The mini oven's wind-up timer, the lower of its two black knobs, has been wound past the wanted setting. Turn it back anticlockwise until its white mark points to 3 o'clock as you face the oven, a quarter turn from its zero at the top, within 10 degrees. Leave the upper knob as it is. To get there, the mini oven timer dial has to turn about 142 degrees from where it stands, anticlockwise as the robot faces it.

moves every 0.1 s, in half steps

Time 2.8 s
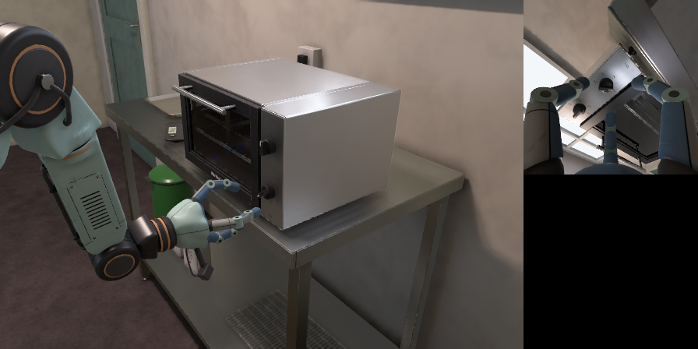C526 R495606427582501557445526579070t500457647i537521646m463521646e438525359

hold
hold
Rt500502500i499500501m501500500
R505494506t500512500i490495501m510494500
R512488510t500512500i490494500
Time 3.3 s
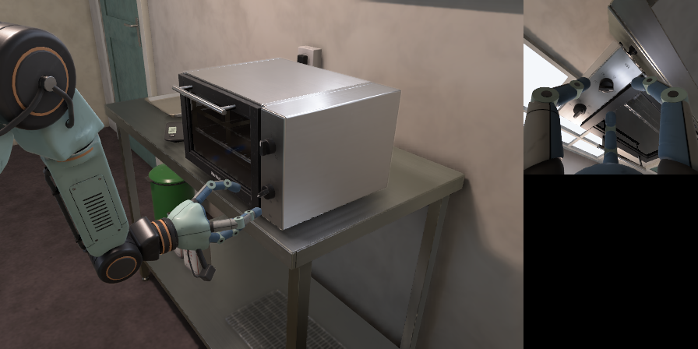C526 R495606427582500557445526579068t500458647i537521647m464521647e438525359

R519484515t500503499i496498499m504498499
R525484518t500513496i484491495m516491495
R526488520t500506498i494496498m506497498
R526492520t500515496i484490494m516491494
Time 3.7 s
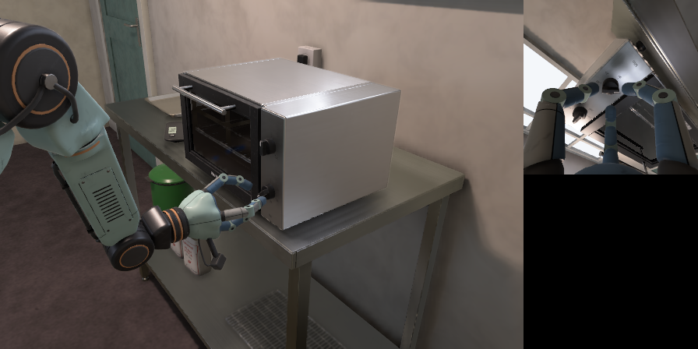C526 R500602431582500557445526579034t500474644i521512644m479512644e440525358

R524496517t500496502i505503502m495503502
R521500514i507504503m493504503
R516500510t500492503m491505504
R511500508
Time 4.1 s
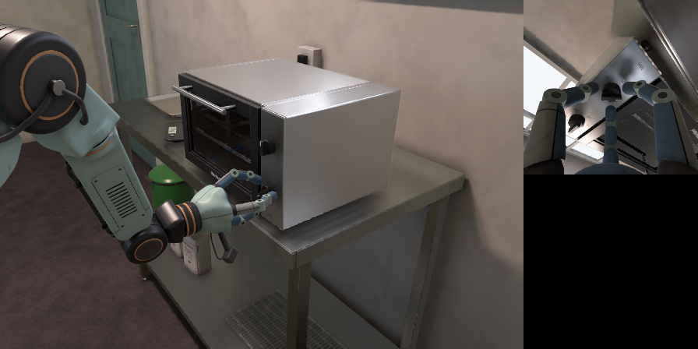C526 R505602435582500557445526579042t500471646i525514646m475514646e441526358

R505500504
R501500502
hold
hold
Rt500512500i490495500m510494500
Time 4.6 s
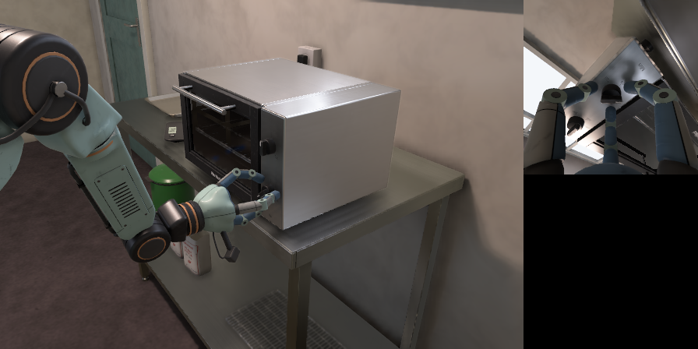C526 R505602435582500557445526579044t500470647i526515646m474515646e442527358

R500500500
Rt500512500i490494500m510494500
Ri496497500m501500500
Rt500506497i493496497m508495496
